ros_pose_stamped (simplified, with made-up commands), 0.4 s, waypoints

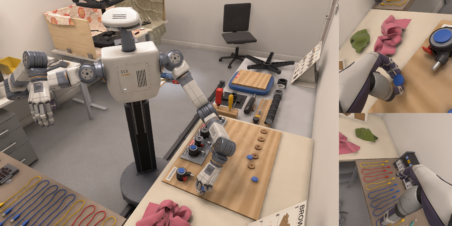R 380 -364 416, 0 0 -100, 100 0 0, 96, tips 15 -12 123, 21 106 124, 4 106 125, -13 107 122, -28 104 102. L 622 206 41, 0 0 -100, -45 90 0, 24, tips 16 -28 124, 24 -67 125, 6 -65 125, -10 -40 60, -21 -39 54. Base. Camera 1268 -71 959, -80 17 -58, 25 97 -5
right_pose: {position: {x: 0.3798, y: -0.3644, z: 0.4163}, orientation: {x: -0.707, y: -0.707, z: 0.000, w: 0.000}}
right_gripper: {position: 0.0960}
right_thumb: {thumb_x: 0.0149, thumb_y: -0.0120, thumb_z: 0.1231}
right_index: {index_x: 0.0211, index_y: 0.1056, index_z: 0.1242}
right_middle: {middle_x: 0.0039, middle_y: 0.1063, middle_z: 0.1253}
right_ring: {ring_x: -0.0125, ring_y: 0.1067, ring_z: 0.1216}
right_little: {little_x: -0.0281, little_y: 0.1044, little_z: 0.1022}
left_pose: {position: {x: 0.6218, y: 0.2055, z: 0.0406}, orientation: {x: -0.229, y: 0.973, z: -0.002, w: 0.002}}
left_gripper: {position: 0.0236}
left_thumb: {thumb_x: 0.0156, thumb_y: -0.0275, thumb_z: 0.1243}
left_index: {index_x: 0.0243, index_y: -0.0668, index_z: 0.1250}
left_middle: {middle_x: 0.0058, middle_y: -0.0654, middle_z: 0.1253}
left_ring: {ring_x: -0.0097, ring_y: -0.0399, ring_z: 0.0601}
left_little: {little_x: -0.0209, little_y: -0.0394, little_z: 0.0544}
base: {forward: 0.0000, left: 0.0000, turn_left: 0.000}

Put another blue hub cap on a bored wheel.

right_pose: {position: {x: 0.3795, y: -0.3645, z: 0.4164}, orientation: {x: -0.707, y: -0.707, z: 0.000, w: 0.000}}
left_pose: {position: {x: 0.5801, y: 0.2177, z: 0.0938}, orientation: {x: -0.210, y: 0.978, z: -0.002, w: 0.004}}
left_gripper: {position: 0.0085}
left_thumb: {thumb_x: 0.0161, thumb_y: -0.0361, thumb_z: 0.1226}
left_index: {index_x: 0.0238, index_y: -0.0635, index_z: 0.1242}
left_middle: {middle_x: 0.0057, middle_y: -0.0607, middle_z: 0.1236}
left_ring: {ring_x: -0.0097, ring_y: -0.0405, ring_z: 0.0575}
left_little: {little_x: -0.0209, little_y: -0.0401, little_z: 0.0522}
